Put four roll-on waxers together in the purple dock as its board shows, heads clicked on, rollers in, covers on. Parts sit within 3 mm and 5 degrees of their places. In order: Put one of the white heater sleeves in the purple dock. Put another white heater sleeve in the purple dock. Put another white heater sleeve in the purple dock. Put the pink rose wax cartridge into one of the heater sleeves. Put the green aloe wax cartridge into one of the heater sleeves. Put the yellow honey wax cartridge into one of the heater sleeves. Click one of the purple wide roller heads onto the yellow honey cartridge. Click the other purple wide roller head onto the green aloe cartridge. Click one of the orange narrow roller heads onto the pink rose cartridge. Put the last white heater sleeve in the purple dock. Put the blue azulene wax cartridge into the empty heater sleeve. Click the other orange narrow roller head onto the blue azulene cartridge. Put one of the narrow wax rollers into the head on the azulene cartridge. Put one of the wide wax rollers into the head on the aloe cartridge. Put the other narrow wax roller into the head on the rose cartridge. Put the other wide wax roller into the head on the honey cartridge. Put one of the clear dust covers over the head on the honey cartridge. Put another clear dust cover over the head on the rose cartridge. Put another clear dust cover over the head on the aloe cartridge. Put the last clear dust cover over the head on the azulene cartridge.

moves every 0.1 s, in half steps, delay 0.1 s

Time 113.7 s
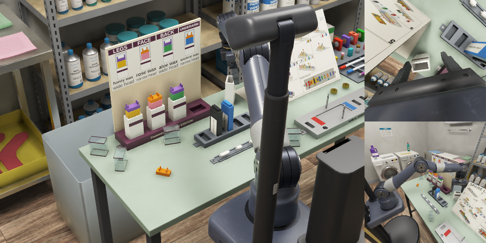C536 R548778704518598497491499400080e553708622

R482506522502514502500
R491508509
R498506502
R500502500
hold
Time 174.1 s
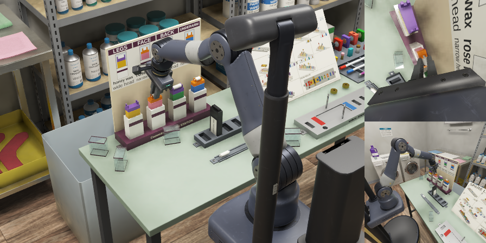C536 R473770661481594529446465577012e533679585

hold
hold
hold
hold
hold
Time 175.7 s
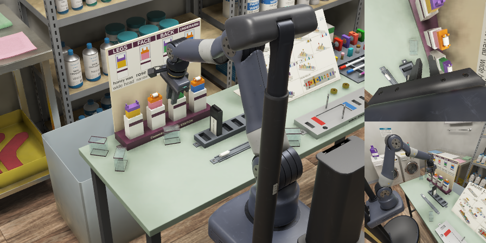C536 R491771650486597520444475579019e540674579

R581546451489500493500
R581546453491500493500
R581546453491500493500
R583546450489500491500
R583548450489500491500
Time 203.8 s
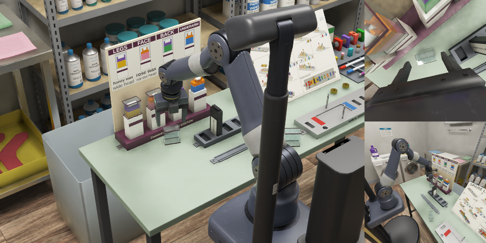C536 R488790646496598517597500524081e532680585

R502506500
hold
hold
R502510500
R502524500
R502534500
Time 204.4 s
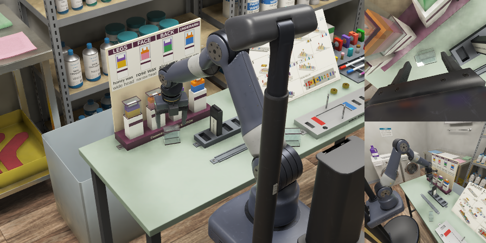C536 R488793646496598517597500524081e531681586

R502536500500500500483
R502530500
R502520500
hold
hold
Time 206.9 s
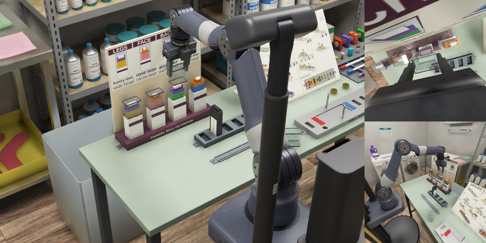C536 R493754673490598514583500556058e539681591

R498506504
R500504500500500500500
hold
hold
hold
R502508498
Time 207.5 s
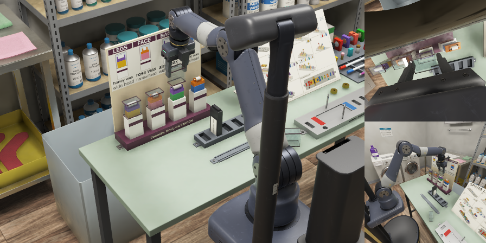C536 R492755675490598514582500557058e538683594

R502516498
R502524498
R502530498
R502534500
R502534500
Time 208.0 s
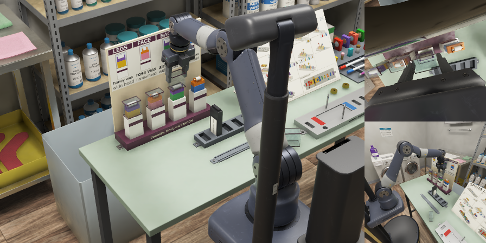C536 R492762674490598514582500557058e538683594

R502534498
R502536498
R502530498
R502524498
R502512498
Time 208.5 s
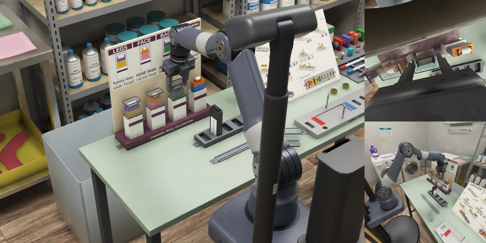C536 R492771674490598514582500557058e536685596

hold
hold
R502502500500500500514
hold
hold
R502498498
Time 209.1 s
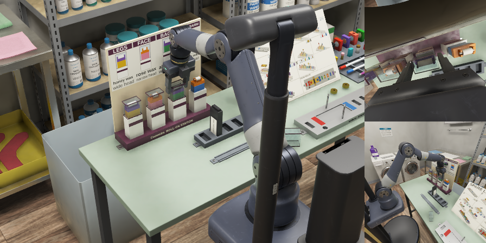C536 R492773674490598514582500557068e536686597

hold
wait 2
R502482498
R502466498
R504460496
R509464491500502500509
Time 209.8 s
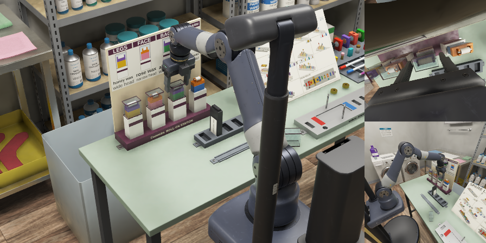C536 R492769674490598514582500557072e537685596

R531470474500506500500
R558480459500510500500
R581490455500514500500
R594504457500516500500
R598516463500518500500
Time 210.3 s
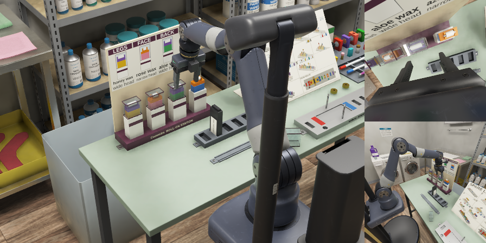C536 R504763667491598515586500551072e544677587

R601520468500516500500
R602524472500516498500
R602524472500516498500
R601524470500516500500
R603526470500516500500
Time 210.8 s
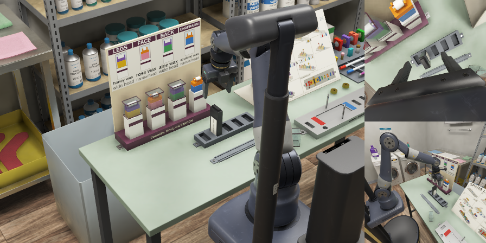C536 R531769658494598517593500537081e555670578

R602526472500516500500
R602526472500516500500
R599524471498514498500
R601524470498514498500
R602526472500516498500
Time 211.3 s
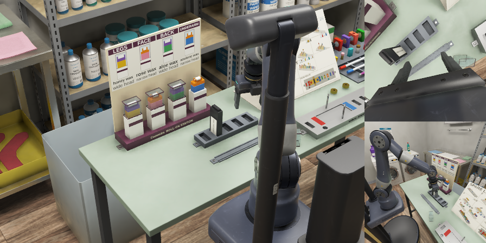C536 R559776650496598517597500523081e564668573

R602528472500516500500
R600528473500516500500
R596530473500516498500
R582536477500516498500
R562538483500512498500
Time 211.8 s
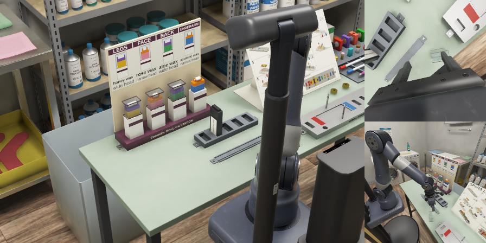C536 R586784643498598517600501508081e572668574

R537534490500508498500
R514524496
R502514500500502500500
R500506500
R500502498
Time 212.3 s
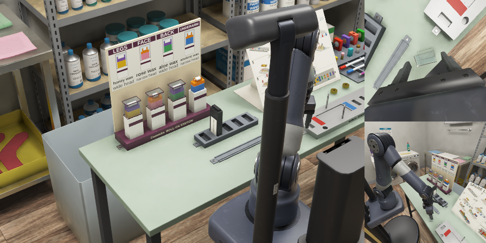C536 R595792641500598517600500501081e577671578

hold
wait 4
R498500500
hold
R498500500
hold
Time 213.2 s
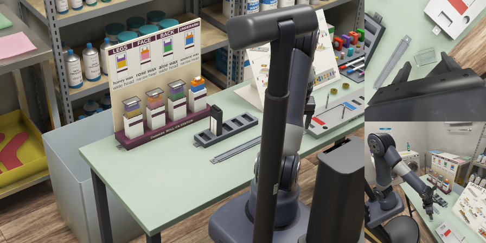C536 R595792640500598517600500501081e577671579

hold
R500510500
R500524500
R500534500
R500536498500500500483
R500530498
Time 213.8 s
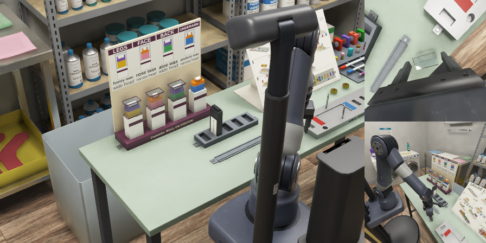C536 R595798641500598517600500501081e578672582

R500522498
hold
R500502500
hold
R500500500500500500491
hold
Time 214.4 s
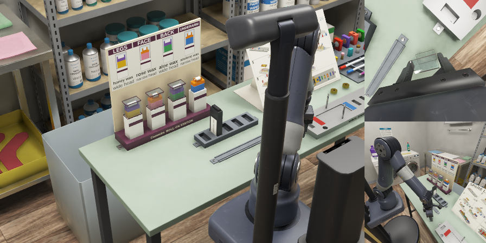C536 R595802641500598517600500501064e579674586

hold
hold
R500500498500500500496
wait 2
R496482500500498500500
R489464505500496500500
R464448520500490500500
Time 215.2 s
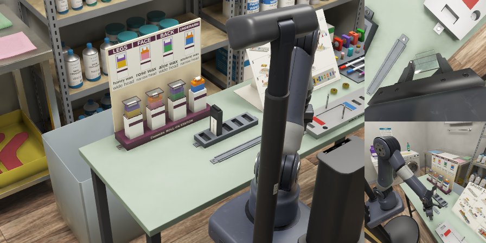C536 R594799641499598517600500502058e579674585

R440440535500484500500
R423442545500484500500
R415446548500484500500
R413450548500482500500
R413452548500482502500
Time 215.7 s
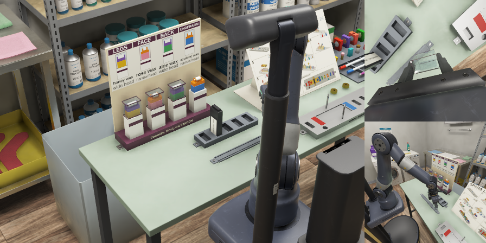C536 R576784651498599517599499516058e570670579

R413452550502484502500
R413452550502484502500
R413452548500484500500
R413452548500484500500
R413452550500484502500
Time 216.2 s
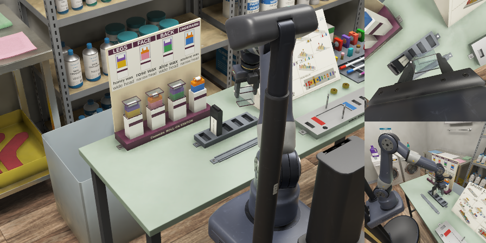C536 R552771665495599516595499531058e562671582

R415454548500484502500
R415452548500484500500
R415452548500484500500
R413454548500482502500
R415458548502482502500
